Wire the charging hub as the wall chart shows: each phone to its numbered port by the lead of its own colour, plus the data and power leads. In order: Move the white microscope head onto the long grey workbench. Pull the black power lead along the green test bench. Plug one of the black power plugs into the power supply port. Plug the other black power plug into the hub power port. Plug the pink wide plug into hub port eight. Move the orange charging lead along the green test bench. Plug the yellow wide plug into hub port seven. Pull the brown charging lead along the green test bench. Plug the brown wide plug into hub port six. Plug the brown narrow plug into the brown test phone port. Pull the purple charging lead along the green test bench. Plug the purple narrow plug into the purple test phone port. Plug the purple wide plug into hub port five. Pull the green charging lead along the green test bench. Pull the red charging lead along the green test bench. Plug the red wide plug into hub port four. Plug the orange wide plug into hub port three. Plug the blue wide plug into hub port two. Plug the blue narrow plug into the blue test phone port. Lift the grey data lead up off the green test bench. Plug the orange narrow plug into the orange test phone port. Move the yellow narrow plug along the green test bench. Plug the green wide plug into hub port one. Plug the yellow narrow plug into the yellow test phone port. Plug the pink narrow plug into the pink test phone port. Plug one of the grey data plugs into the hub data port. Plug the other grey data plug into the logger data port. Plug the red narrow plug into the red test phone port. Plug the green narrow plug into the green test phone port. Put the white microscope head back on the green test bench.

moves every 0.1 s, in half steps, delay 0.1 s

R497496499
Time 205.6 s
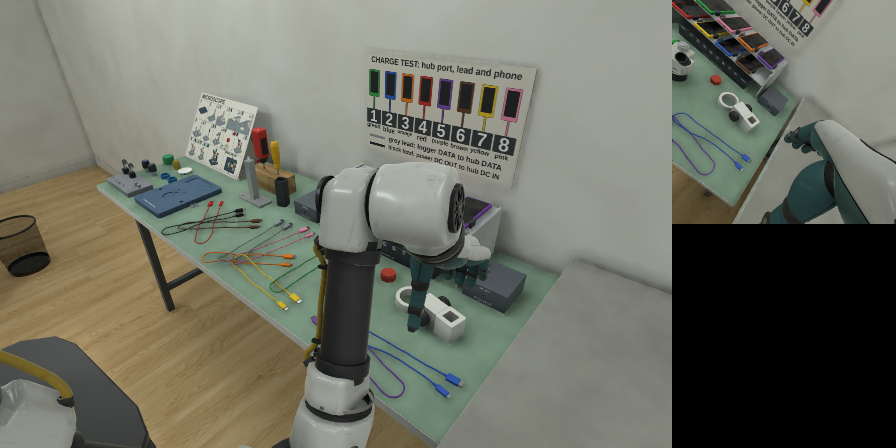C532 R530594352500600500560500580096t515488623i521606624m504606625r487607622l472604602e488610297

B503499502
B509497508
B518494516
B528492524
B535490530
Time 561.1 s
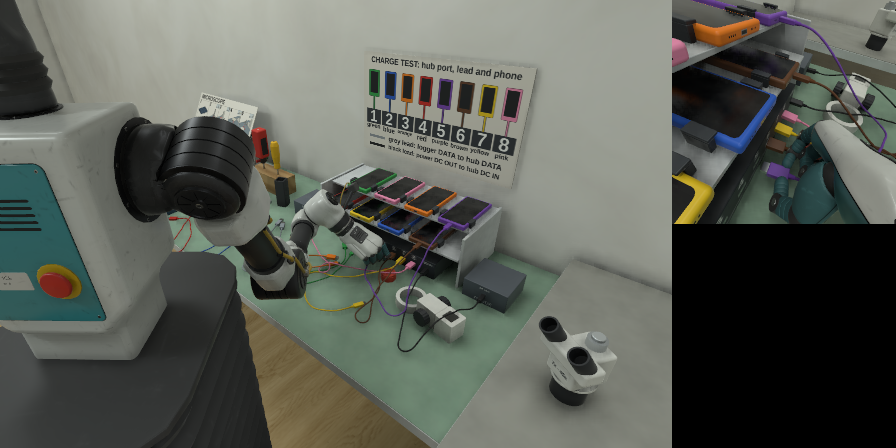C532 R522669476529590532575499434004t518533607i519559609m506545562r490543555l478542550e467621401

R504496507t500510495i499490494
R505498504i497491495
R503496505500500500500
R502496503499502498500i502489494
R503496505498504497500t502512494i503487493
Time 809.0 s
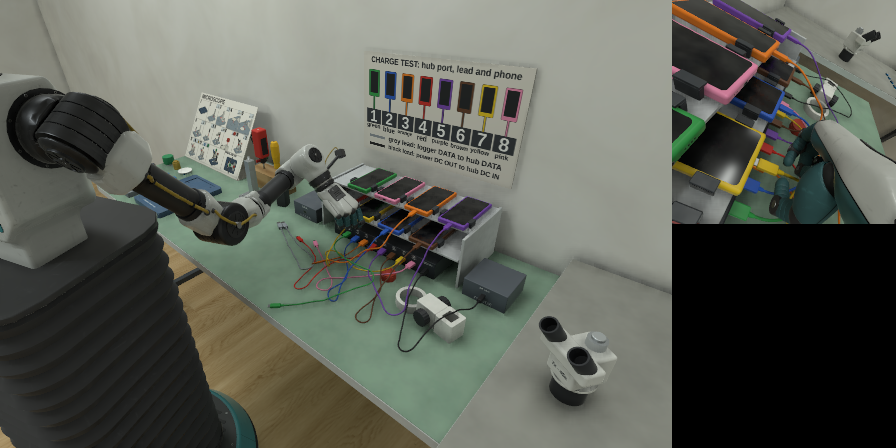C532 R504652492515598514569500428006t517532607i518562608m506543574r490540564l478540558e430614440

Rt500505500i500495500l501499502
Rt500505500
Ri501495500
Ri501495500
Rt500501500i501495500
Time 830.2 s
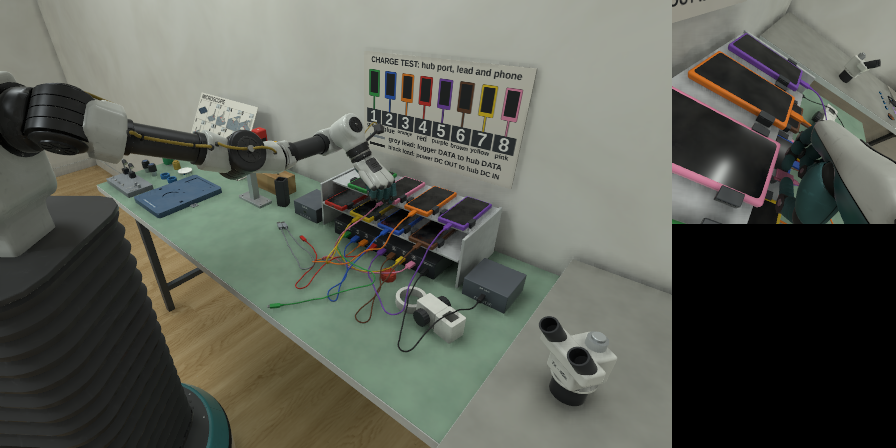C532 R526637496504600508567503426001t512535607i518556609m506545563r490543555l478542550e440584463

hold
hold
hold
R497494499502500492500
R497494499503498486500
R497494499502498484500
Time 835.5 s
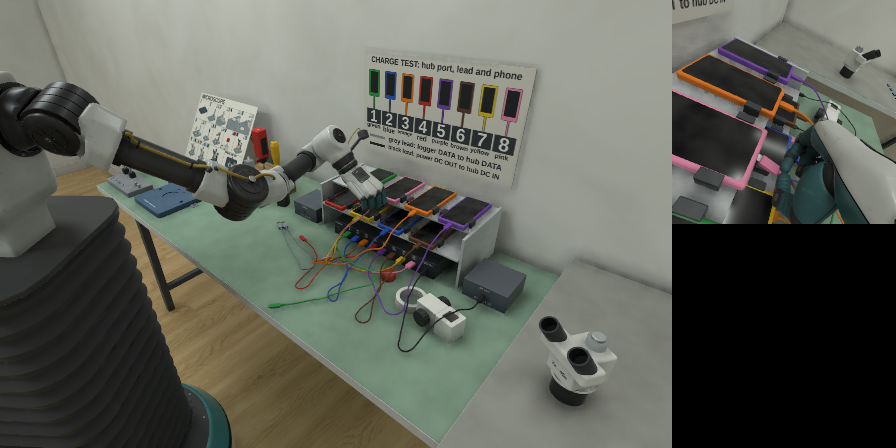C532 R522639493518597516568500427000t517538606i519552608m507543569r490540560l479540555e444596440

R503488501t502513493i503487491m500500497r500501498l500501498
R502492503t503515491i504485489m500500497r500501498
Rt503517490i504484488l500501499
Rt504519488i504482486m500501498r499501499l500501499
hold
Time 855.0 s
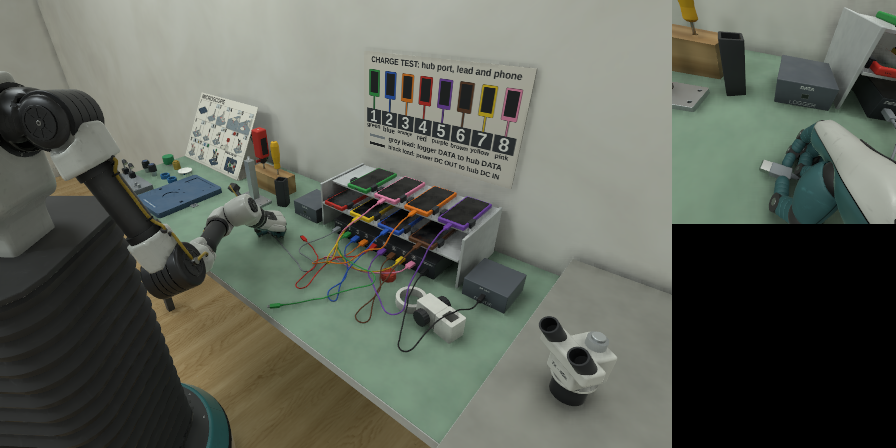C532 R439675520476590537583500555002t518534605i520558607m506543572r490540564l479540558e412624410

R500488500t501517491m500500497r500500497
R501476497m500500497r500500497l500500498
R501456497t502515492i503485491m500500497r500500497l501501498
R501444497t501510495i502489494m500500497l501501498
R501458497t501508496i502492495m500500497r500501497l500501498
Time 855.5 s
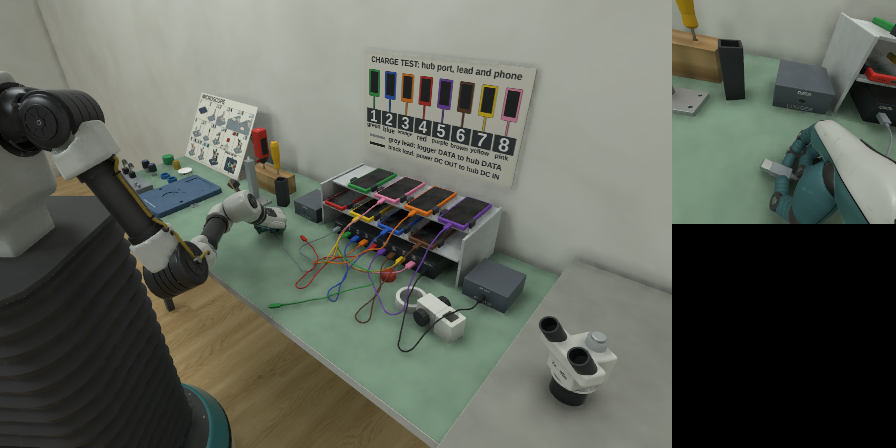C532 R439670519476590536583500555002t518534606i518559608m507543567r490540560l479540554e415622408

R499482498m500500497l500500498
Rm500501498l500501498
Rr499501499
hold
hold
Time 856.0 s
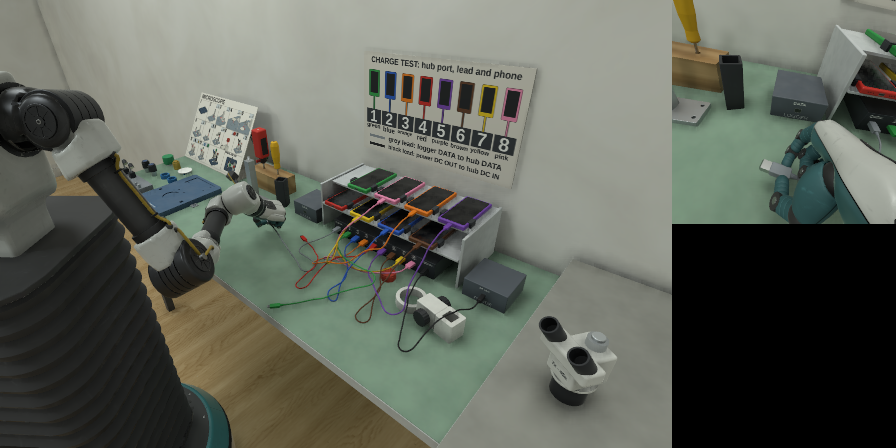C532 R440665519476590536583500555002t518534606i519559608m507544563r490541557l479542551e418621407

R501470502500508500500m500501499r500502499
R508446504500520500500
R516452509501540497500i501491495
R521472513501556497500t501510495i501489494
R521486517501564497500t501512493i502487492
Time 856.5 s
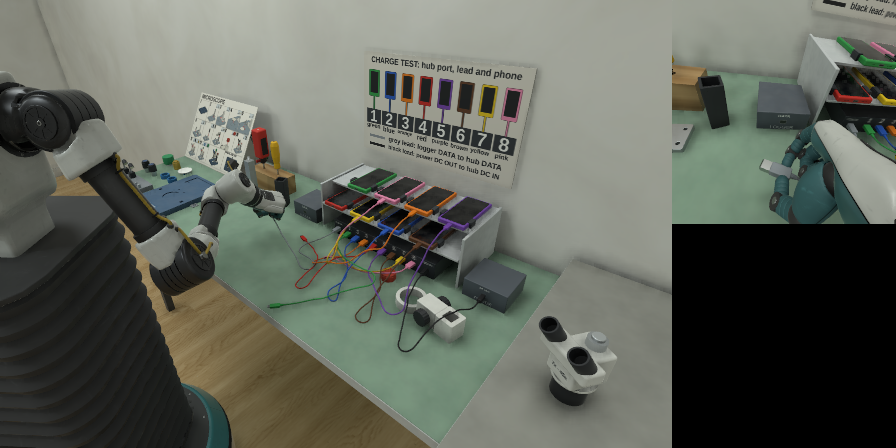C532 R443657520485590541593499536003t518534606i518558608m506545562r490543556l479542551e417621410

R524494518501568497500t502514492i503486491
R524498518499570498500t502516491i503484490
R524498518499568498500t502518490i502483488
R525502519498568497500
R525508519498568497500
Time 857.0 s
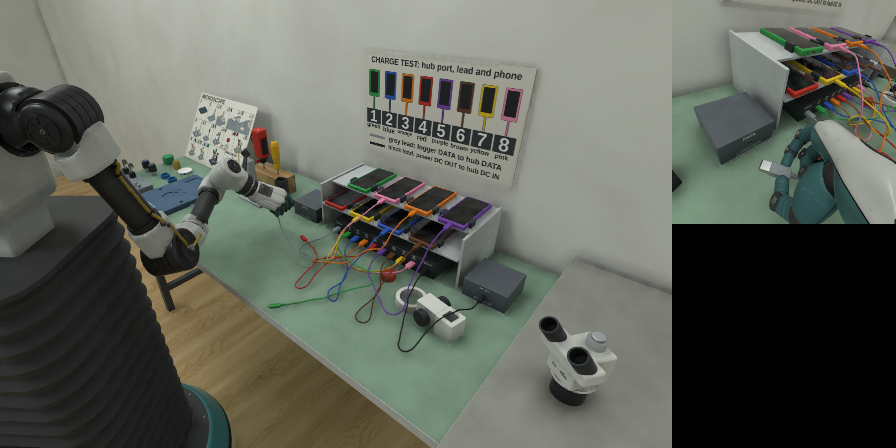C532 R451656525513590542597498475003t518534606i520558608m506545562r490543556l479542551e402628431

R524524522498562497500i502483488
R527540523499556498500
R524548522499540498500t503516491i502484489
R522548522499520498500t503517490i503483488
R513536513500508500500
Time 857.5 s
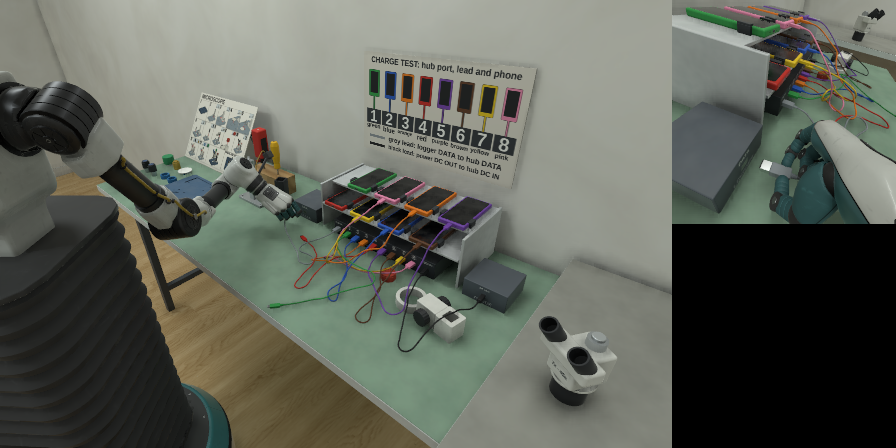C532 R459666531532590530574496433003t518534606i519558608m506545562r490543556l479542551e397621456

R504512502
R499498498i504483489
Rt501513493i503487492l500500499
Rt501508496i502491495m500500499r500501499
Ri502492495
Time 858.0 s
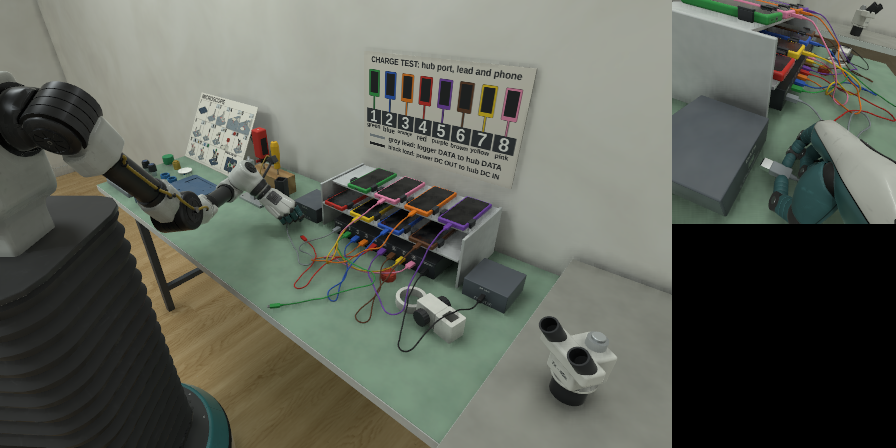C532 R460669532532590530573496432003t519534606i518558608m506545562r490543556l478542551e398619461

hold
Rt500508496m500500501l500500501
hold
hold
hold
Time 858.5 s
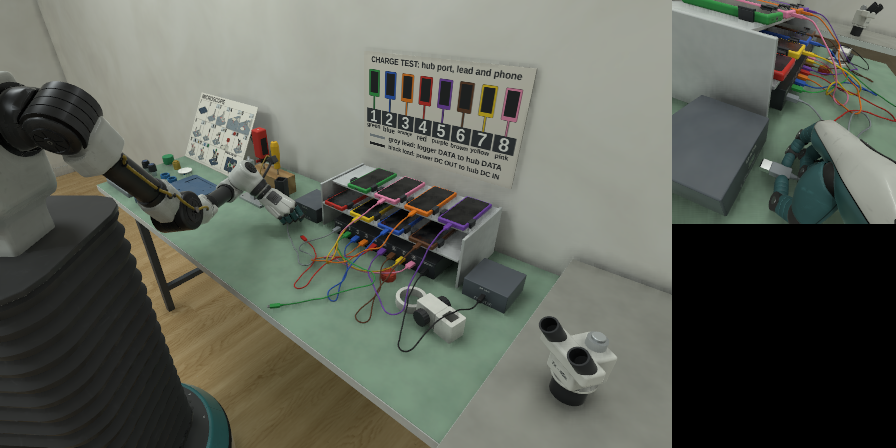C532 R460670532532590530573496432003t519534606i519558608m506545562r490544555l478542551e398619461

hold
hold
R502496503499500498500
R506496508498500497500
R507496510
R507496507
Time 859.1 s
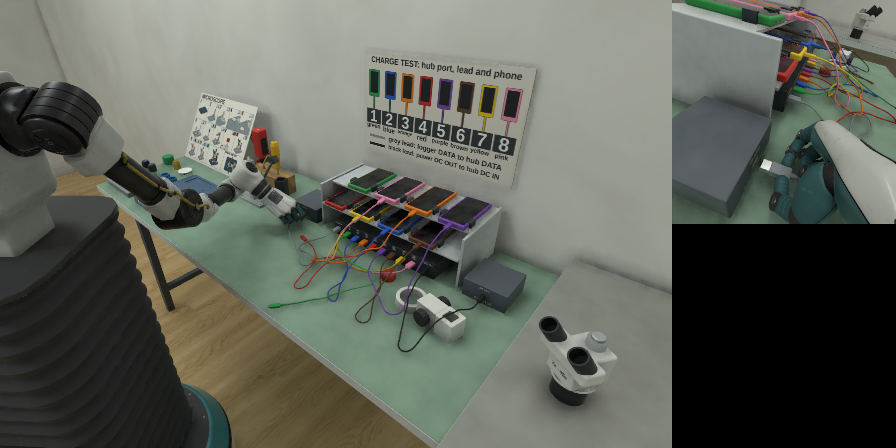C532 R462670533533590528573495432003t518534606i519558608m506545563r490544555l478542551e398618462

R506496506
R505496504
R506494506
R506494506500502500500
R504494507502504499500i501491494r500499501
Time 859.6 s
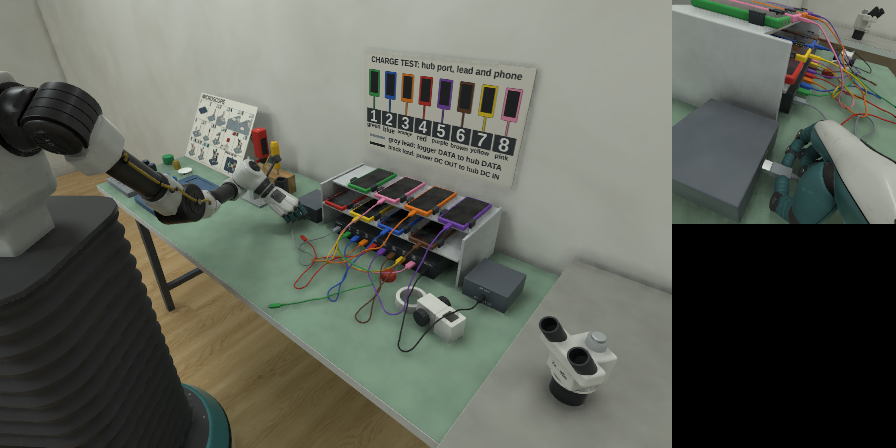C532 R463670535533590528573495432003t518534606i519559608m506545563r490544555l478542551e398616465

R504494509502508499500t502510495i501489493
R505494511500514500500t503512494i502487492
R505494511500516500500t503514493i503485491
R508492512t504516492i504484490
R508492512t504517491i502482488
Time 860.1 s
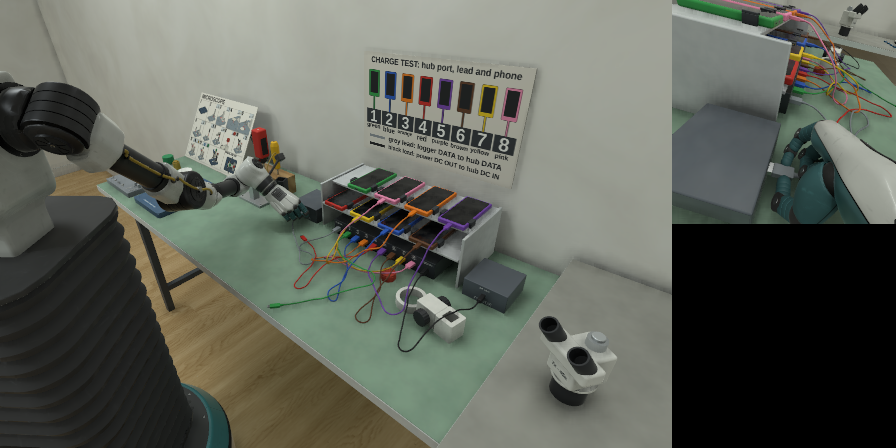C532 R464670536536590525565494425002t516534605i520559608m506545563r490543556l478542551e398610472

R509494511t505517491
R509494511i504482488
hold
hold
hold
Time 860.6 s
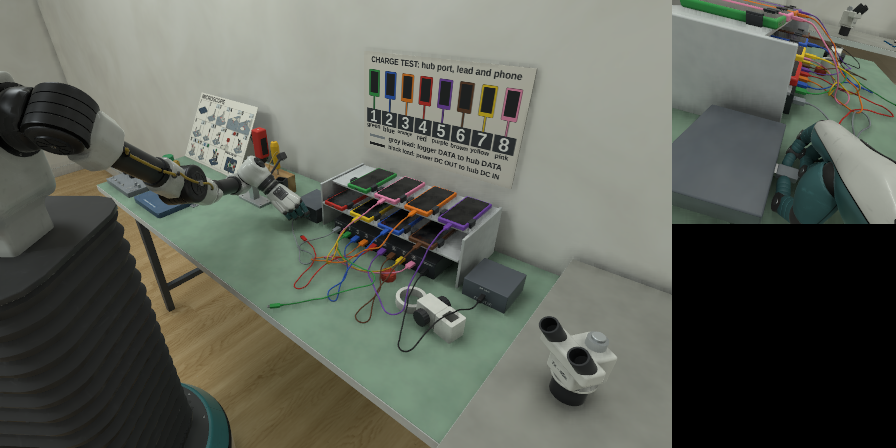C532 R466670538536590525565495425003t516534606i518559608m506545563r490543556l478542551e399608475

hold
R501494502t504513494i503486492
R497496499t501505498i501495497
R497498499500500500500t500499500i500501500
Rt500496500i500503500
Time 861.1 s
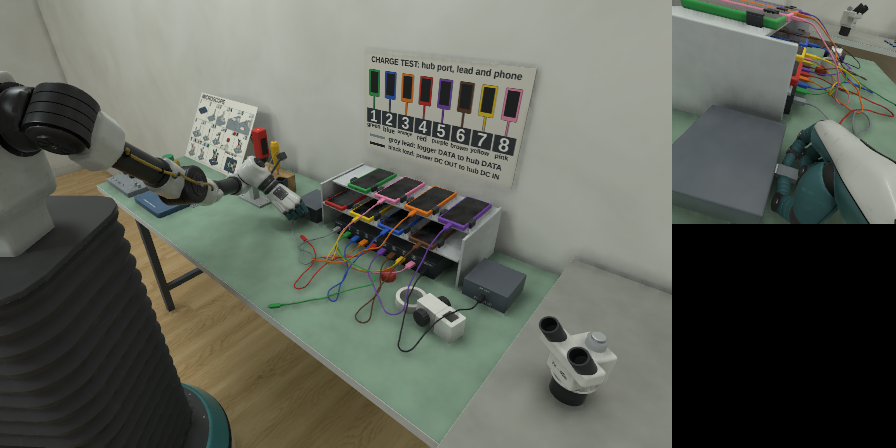C532 R466670538536590525566494425003t516534606i518559608m506545563r490543556l478542551e399608475

Rt500495502i500504500
Rt500497500
Rt501500500m500499502r500499502l500499501
Rm500499506r500500504l501498503
Rm500498507r500499503l501498505
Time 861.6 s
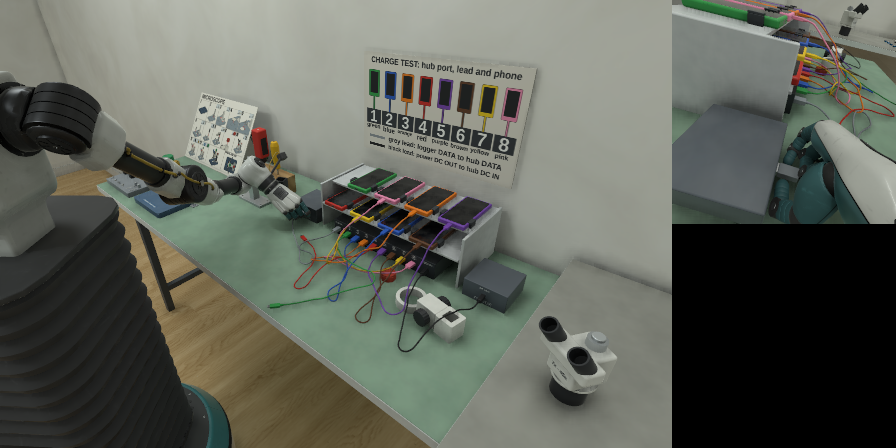C532 R466670538536590525565495425008t517530606i518563608m506544564r490542557l478541552e399608475

Rm500499507r500498506l500500504
R498494497m500500505l500500502
Rm500501504r500499505l500500502
Rr500500502
R498496497r500500502l500500502
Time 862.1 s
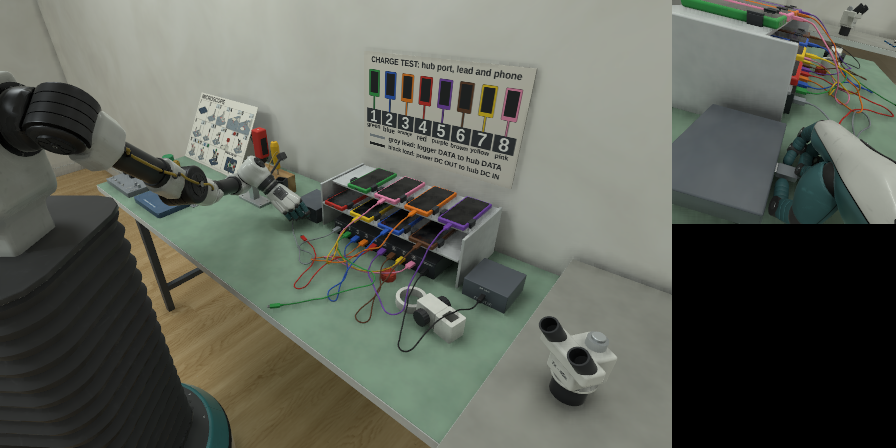C532 R465670538536590525566495425008t517531606i518563608m507544573r490540565l478540557e399608475

hold
Rl501500501
R496496493l501499501
R490496485504496502500m499499501
R486496478505492504500
R484494477506492506500
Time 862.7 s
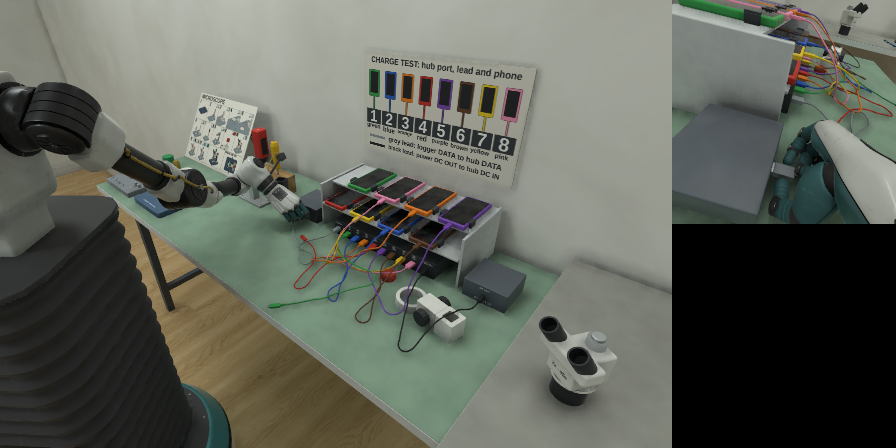C532 R464670537535590526566496425008t517531606i518563608m506544574r490540566l479539559e399611471

R488494482505496504500
Rm501501500
hold
hold
R497496499t500505500i500495500
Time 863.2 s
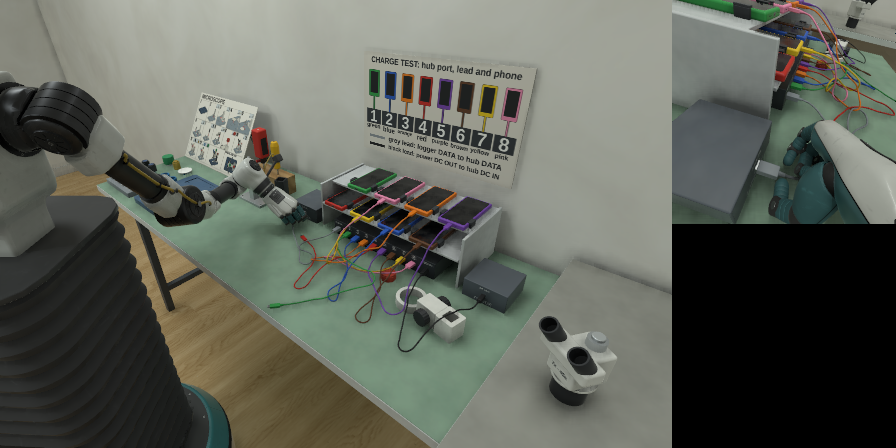C532 R462670533532590530569500428008t517531606i518563608m506544574r490540566l479539559e399616464

hold
Ri500495500
Rt500498500i500495500
Ri500495500
Ri501495500
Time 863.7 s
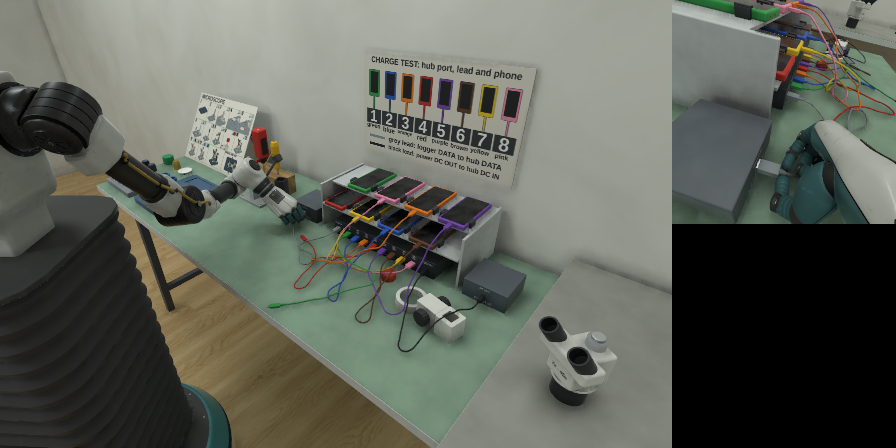C532 R462670533532590530569500428001t517534607i518557608m507544575r490540566l479539559e399616464

Rt500502499i500498499
Rt501509496i501493495m500500498r500500498l500501499
Rt502515493i503488492m500500497r500500497l500500497
Rt502515493i503488492m500500497l501500497
R499494498t502512494i502490494m500500497r500500497l501501497
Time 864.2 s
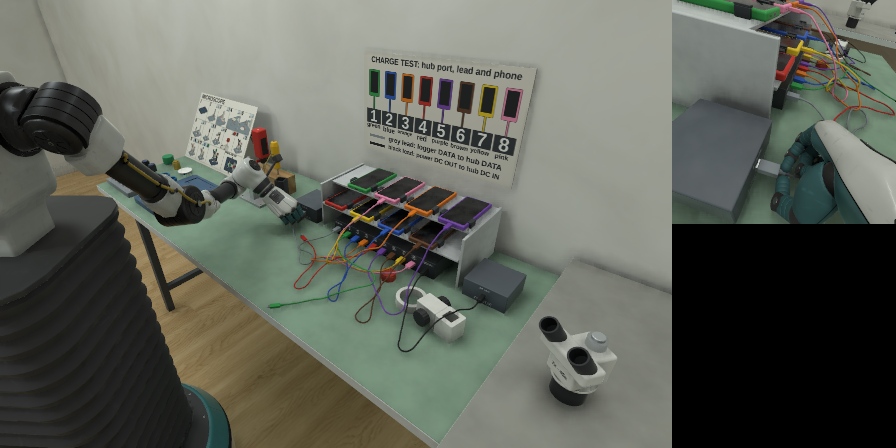C532 R462670533532590530569500428000t517534606i519553607m507544572r490540564l479539557e399616464

R500492500t502514493i503488493m500500497r500500497
Rt502516491i503486491m500500497r500500497l500500498
R504492502t503518489i504484489m500500497r500500497l500500498
R506492506t503520488i504483488m500500497l500500498
R507492507m500500497r500501497l500501498
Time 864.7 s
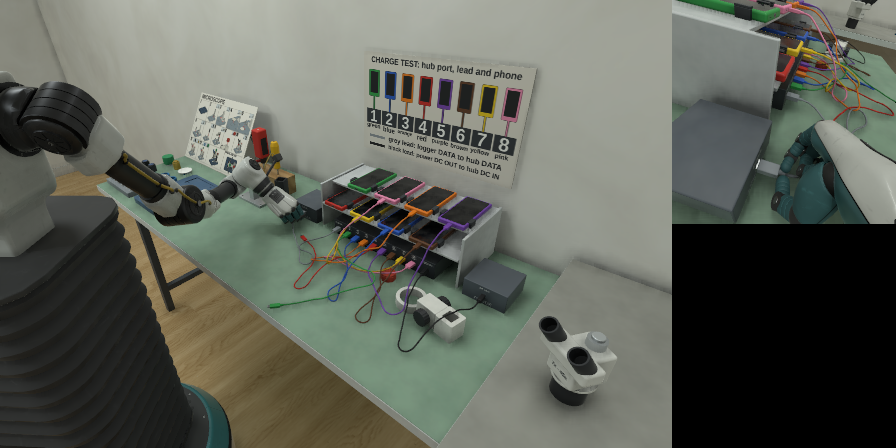C532 R462669533532590530569500428000t517534607i519553608m507544567r491540560l479540554e399616464

R509492511m500500497l500501498
R511492512t503520487m500500497r499501498
R511492512
hold
R511492512502498499500m500501499r500502499l500501499
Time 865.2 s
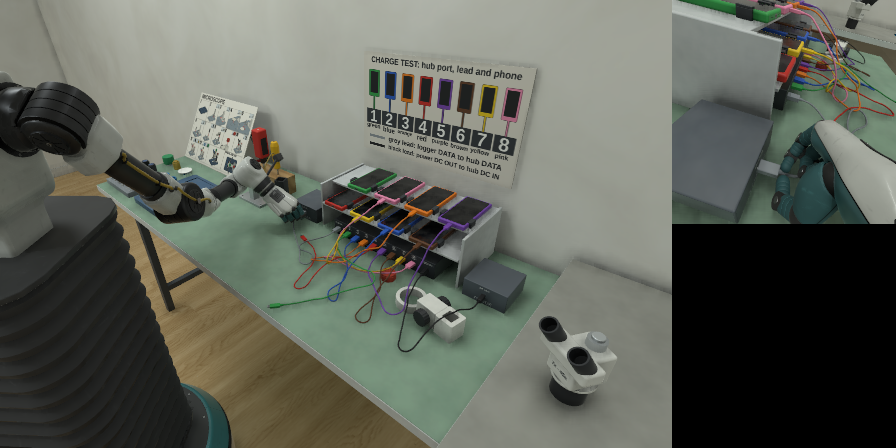C532 R462669534531590529569500428000t517535607i519553608m507544563r490541557l479541551e399615465

hold
hold
R503494505t503518489i504484489m500500501r500500501l500500501
R499496498500500500500t502510495i501494495m499499505r500498503l500500503
R498496497t501500498i499506499r500498505l500499505
Rt501496500i499510500m500499506r500498508l501498504
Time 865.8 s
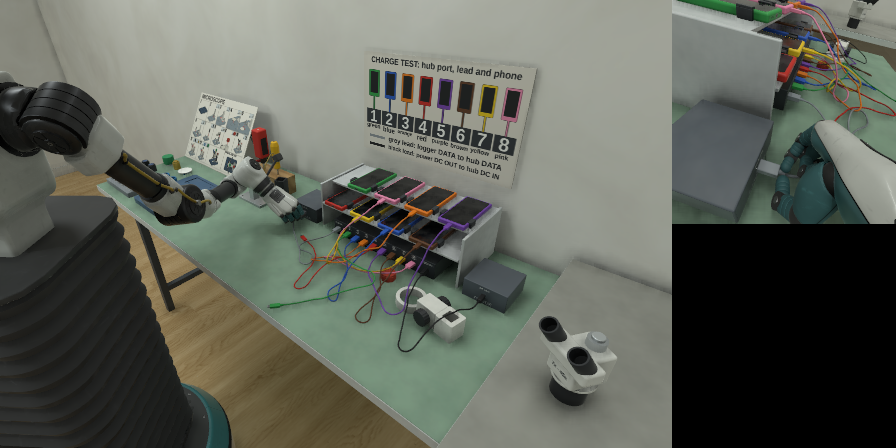C532 R462669534531590530569500428000t517535607i519553608m506544566r490541558l478542553e399616464

R498492497t501495501i499511501l500499503
R495484496t500495500m500500502r500500504
R491466489500498500500m500500505l500500502
R491448482498494501500
R499440469497478502500
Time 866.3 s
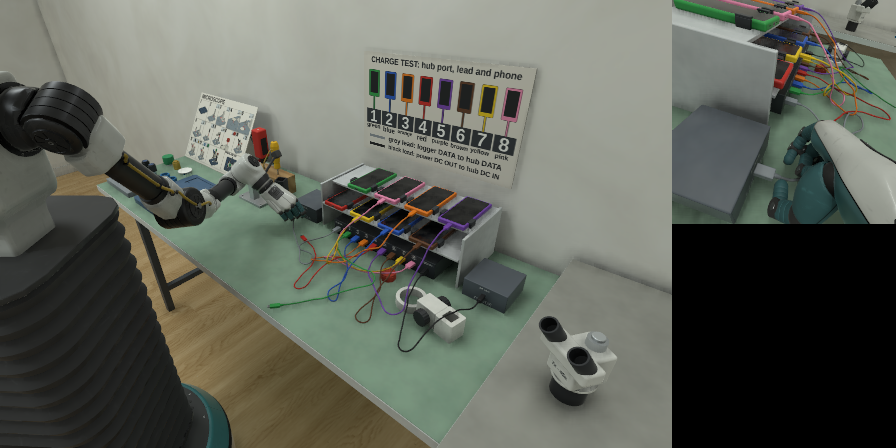C532 R461665532531590530570500429010t517529606i518565608m507543573r490540566l478540557e399617463

R508442458495460503500l500500501
R514460450493448504500
R519478449492442506500
R521490452491440504500l501499501
R521494452491440504500
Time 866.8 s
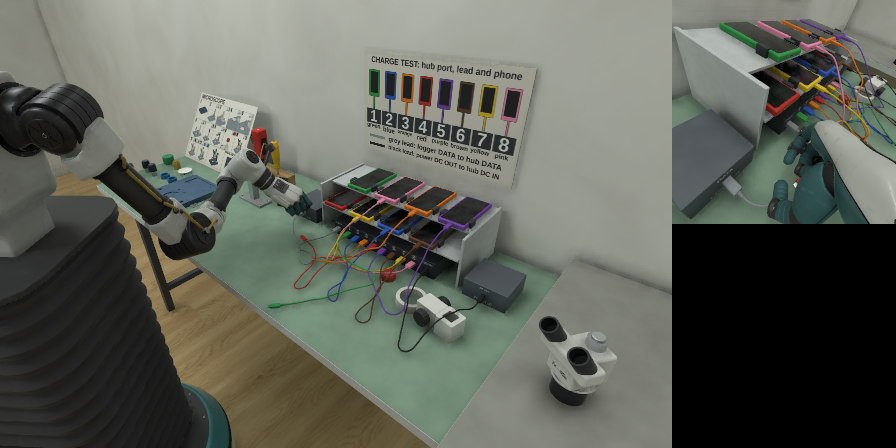C532 R464655521513593534593500464010t517529606i518565608m507543574r490540566l478540559e410623440

R519494453489440502500
R519494453490440499500
R519498453490440499500
R519502453490440499500
R519512456492442498500
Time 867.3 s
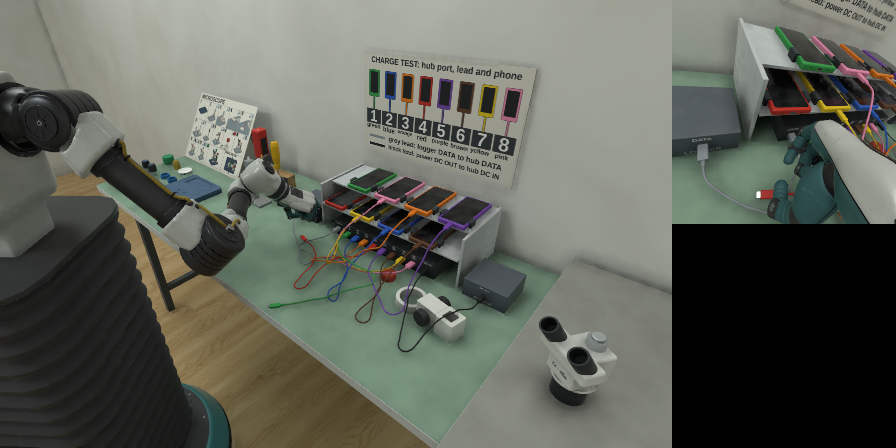C532 R469655508495596526598499520010t517529606i518565608m507543574r490540566l479539559e434610411

R517524457492444498500
R512536471494460499500
R507544486497478499500
R501532494
hold
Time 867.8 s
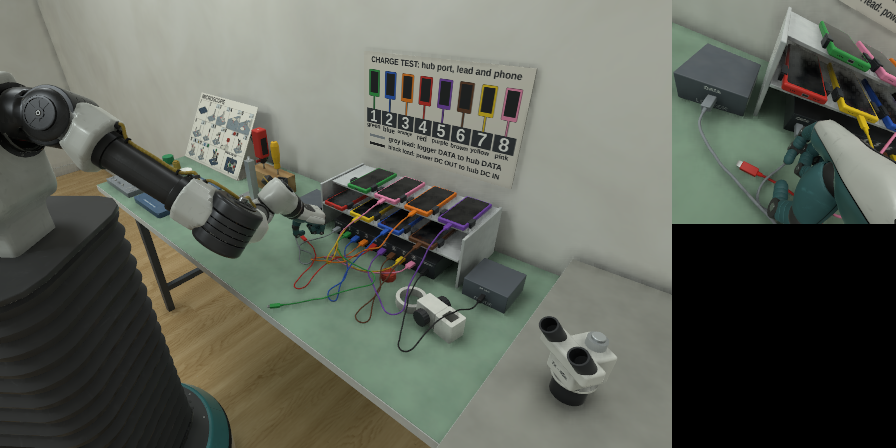C532 R473664500488598518584500554010t517529606i518565608m507544574r490540566l479539559e447591401

R500498500499500498500
hold
hold
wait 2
R498498501
R498498504
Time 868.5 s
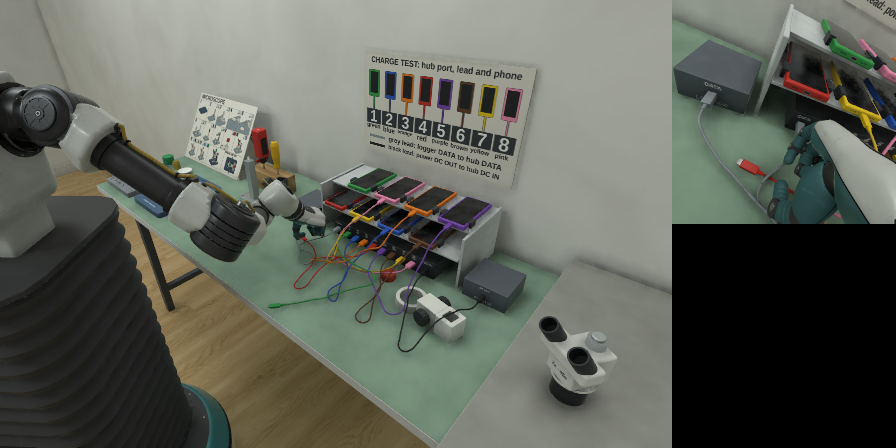C532 R473665500489598517584500554010t517529606i518565608m507544574r490540566l479539559e446593401

hold
hold
hold
R493504514t500501500i500499500
R486512529
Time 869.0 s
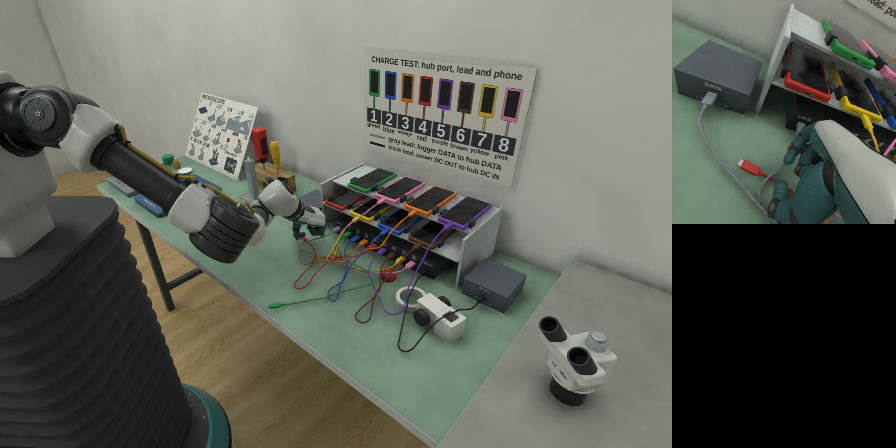C532 R473665500489598517584500554010t517529606i518565608m507543574r490540566l479539559e445594401

R478522536
R480526535
R487530523
R494528509
R501518502
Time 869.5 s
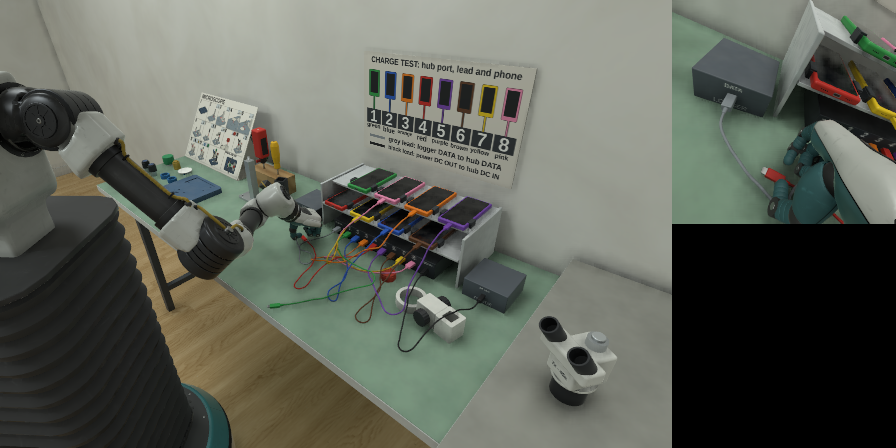C532 R469671508489598517584500554009t517530606i518564608m507543574r490540566l479539559e434610408

R504504502
R507498503
R506496506
R502498503
R497500499
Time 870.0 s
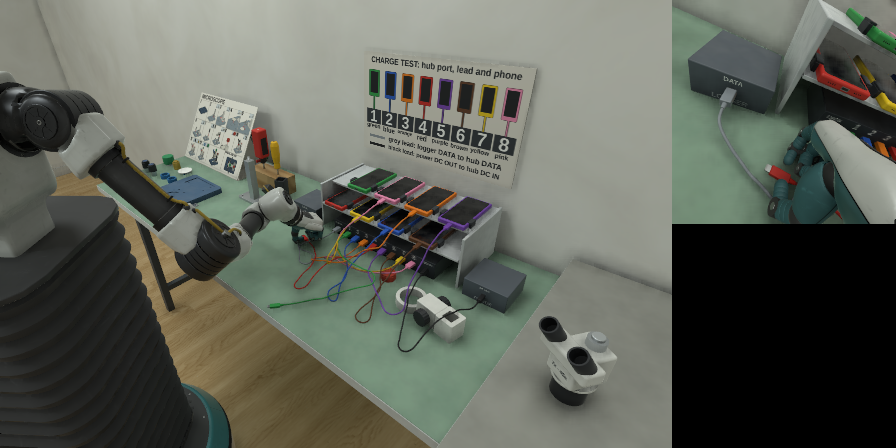C532 R470674509489598517584500554009t517530606i518564608m507543574r490540566l479539559e432612410

R496502498
hold
hold
Rt500504500i500495500
hold
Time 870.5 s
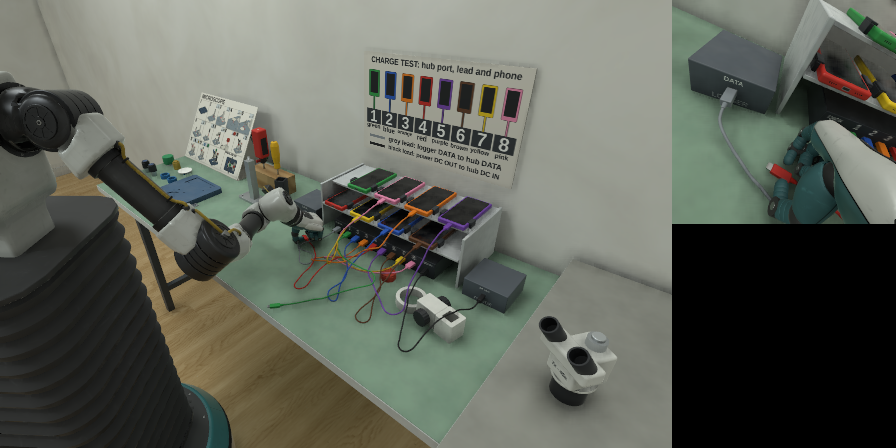C532 R470675509489598517584500554008t517530606i518564608m507543574r490540566l479539559e432612410

Ri500495500
Rt500502500i501495500
Rt500502500i501495500
Rt500501499i500497498
Rt501510495i502490494m500500497r500500498l500500498
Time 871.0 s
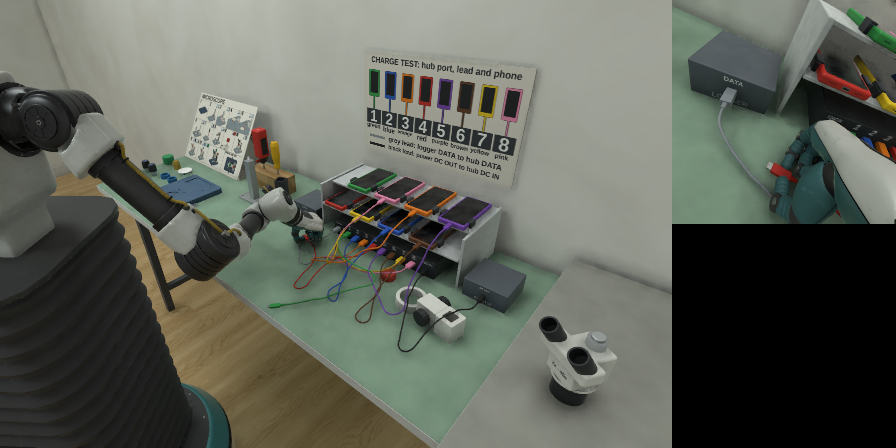C532 R470674509489598517584500554002t518533606i519557608m507544574r490540566l479539559e432612410

Rt502517491i503484490r500500497
Rt502518490i503483489m500500497r500500497l501500497
R498492501t502518490i503483489m500500497r500500497
R498484501t502519489i503482488m500500497r500500497l501501498
R500466500t502517490i503483489m500500497r500500497l500500498
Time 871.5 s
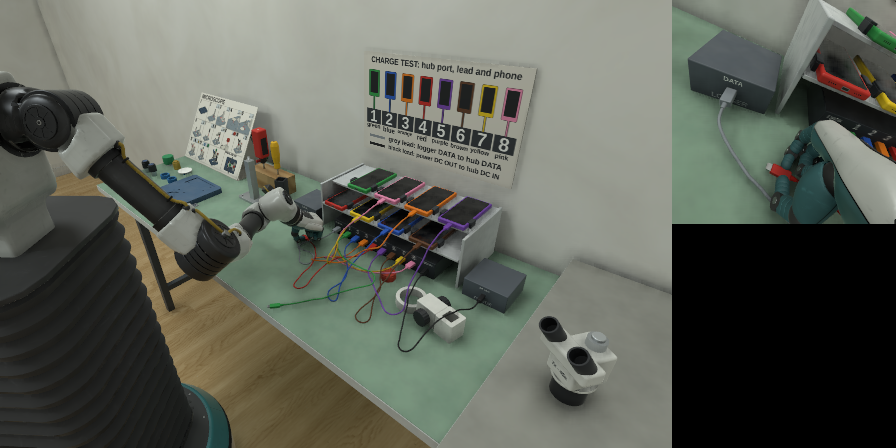C532 R470674508489598517584500554001t517534606i519557608m507544570r490540562l479539556e432612410

R501454497t501513493i502487492m500500497r500500497l500500498
R499454496t501509496i502491495m500500497l500500498
R499460496m500500497r500501497l500501498
R499474498m500500497l500501498
hold
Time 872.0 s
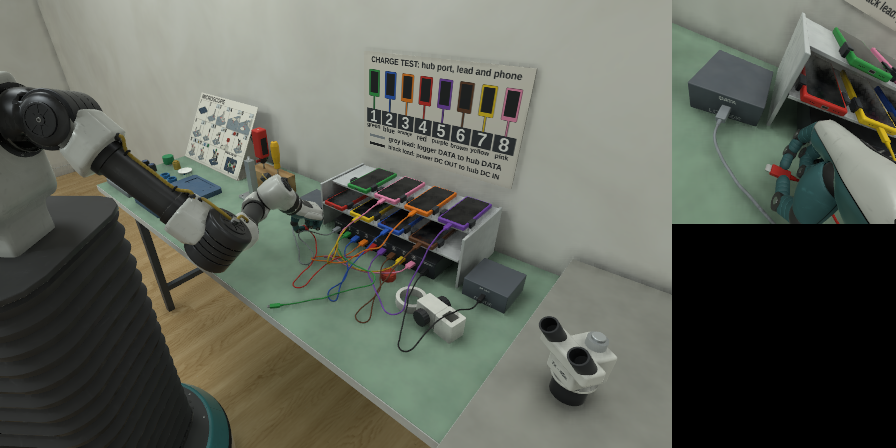C532 R471664508489598517584500554001t517534606i520556609m507544565r491540558l479540553e439604407

R498496501m500501498r499501499l500501499
hold
R499492498500502500500
R502472499500510500500r500502499
R504452499500522500500
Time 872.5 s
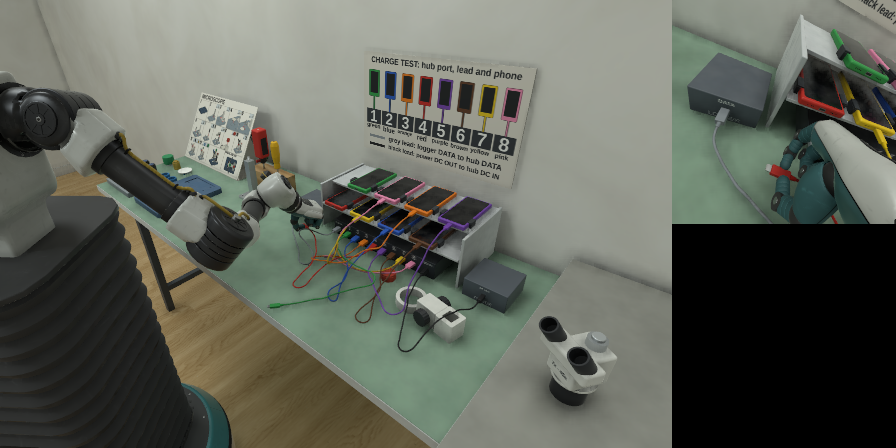C532 R471663508489598518585500553001t517534606i520556609m507545563r490542556l478541551e440603407

R509452499500540500500
R513462498500554500500t502510495i501490494
R516470499500562500500t502512494i501488493
R516474499499566498500t502514493i501487491
R516476499499566498500t502515492i501485490
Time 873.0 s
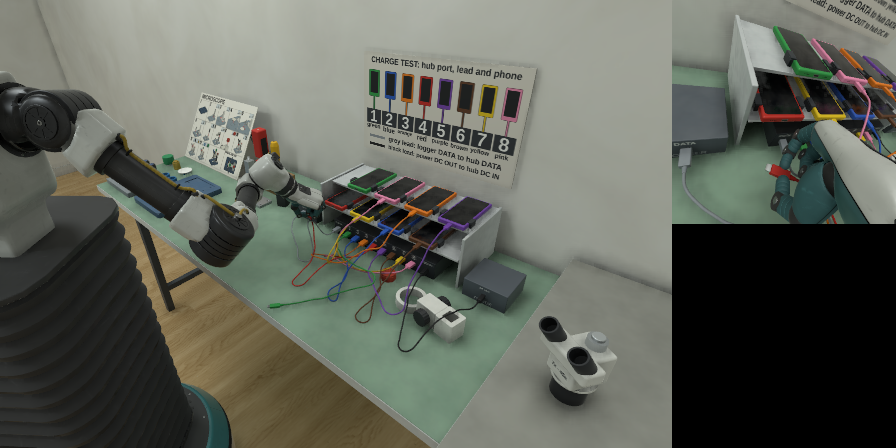C532 R475653507498598521599500511001t517534606i520556609m507545563r490543556l478541551e440605412

R514476500500564500500t503517490i504483488
R514476500500566500500t503519488i504482487
R514478500497566499500
R516482502497564499500
R519492507499560498500
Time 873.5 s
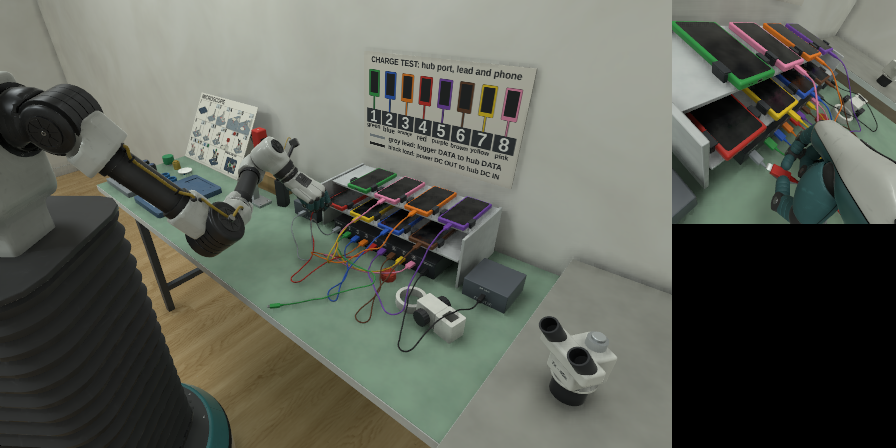C532 R480647507510598519588500452001t517534607i519557609m507545563r490543556l478541551e429613431

R522514514499544498500
R521532517500524500500t502517490i503483488
R512524511500510500500t502515492i503485490
Rt502516491i503484489
hold
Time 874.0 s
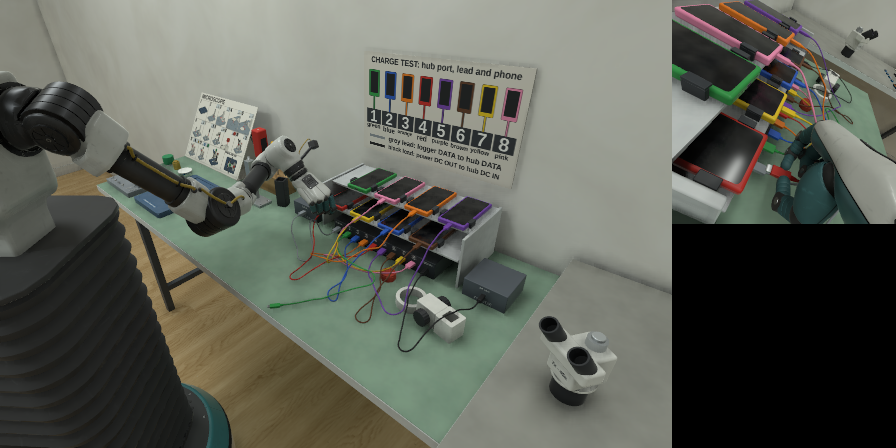C532 R486652510515598514571499430001t516534607i519557609m507545563r490543556l478541551e424612448

Rt502511494i502488492m500501499l500501499
Rt502509496i502490494
Ri499491494
Rt502509495i497492495m500500501
R501496497
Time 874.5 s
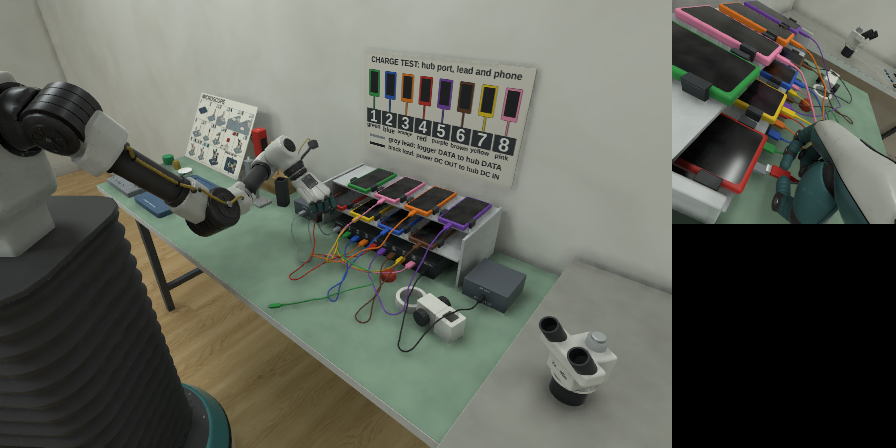C532 R486651510515598515571499430002t516534607i519556609m507546562r490543556l478542550e424612448

hold
hold
hold
R499496503500504500500
R504496507500506500500
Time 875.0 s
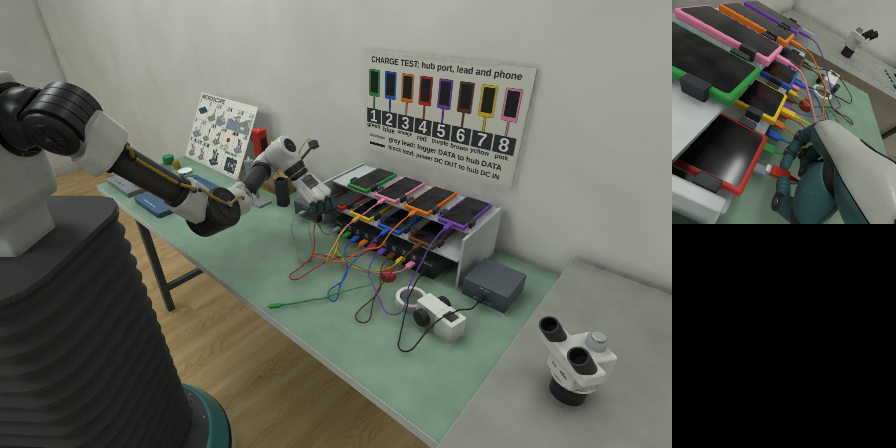C532 R486651510516598515571499430001t516534606i520556609m507546563r490543556l478542550e424612448

R506496508
R506496508
R504496507
R503494505
R502494503
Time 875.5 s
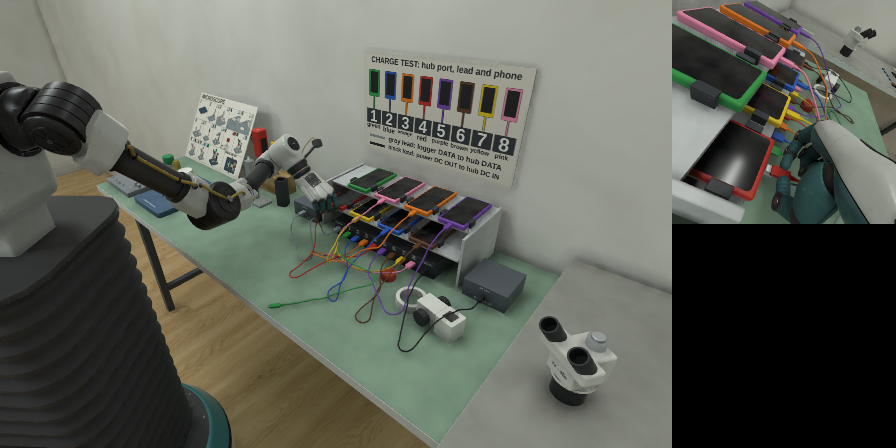C532 R488652512516598514569499428001t516535606i520556609m507546563r490543556l478542550e423611453

R501496502500502500500t502510495i501490493l500499501
R501496502t502511494i501488492
Rt502513493i501486491
Rt503515492i501485490
Rt503517490i501484488
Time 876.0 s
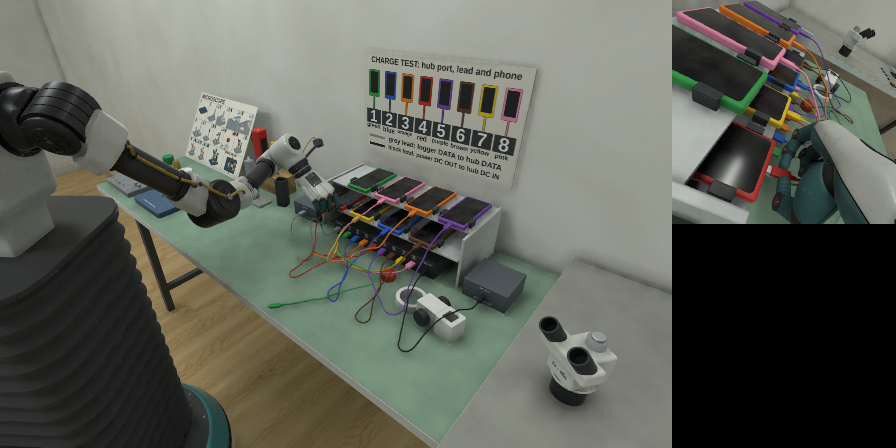C532 R488651512516598514569499427001t516535606i521556609m507546563r490543556l478541551e423610454

Rt504518489i502482487
R499496503500506500500t504517490i503483488
R501494504500512500500t504515491i503485489
R503494505500512500500t505517490i504483488
R504494507500512500500t505519489i504482487
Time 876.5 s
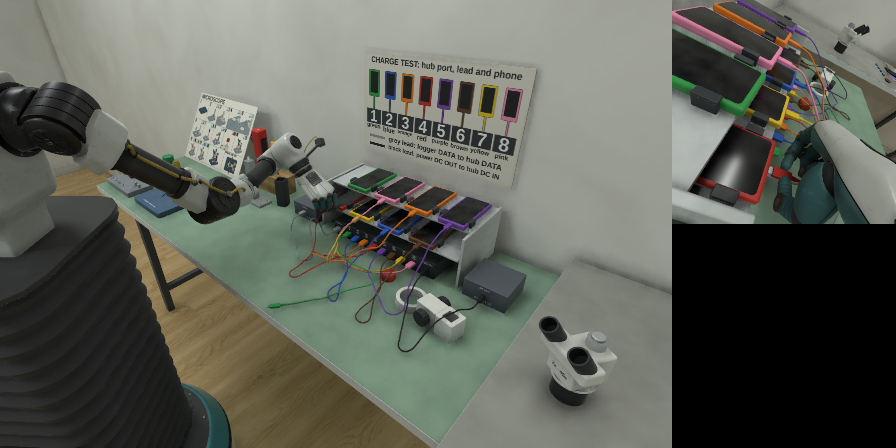C532 R488651513516598513565499424001t514535606i519556609m507546563r490543556l478541551e423609456

hold
hold
R504494502502500499500i504481486
hold
hold
